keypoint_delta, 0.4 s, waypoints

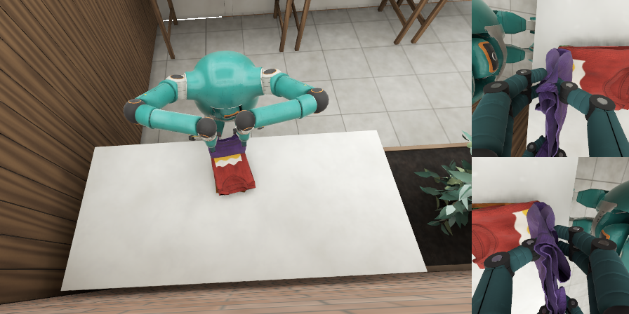R -141 926 519, -5 96 28, -16 -29 94, 3, tips 0 -9 142, 12 11 145, -12 12 146. L -7 927 544, -6 96 28, 15 28 -95, 3, tips 0 7 142, 12 -12 146, -12 -13 146. Base. Camera 1963, -3 90 43, 100 4 0

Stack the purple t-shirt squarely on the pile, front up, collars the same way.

R522604368493484548495480537t500510495i500490496m500489495 L523603365493485546495482535t500490495i500511495m500513495 B500500500
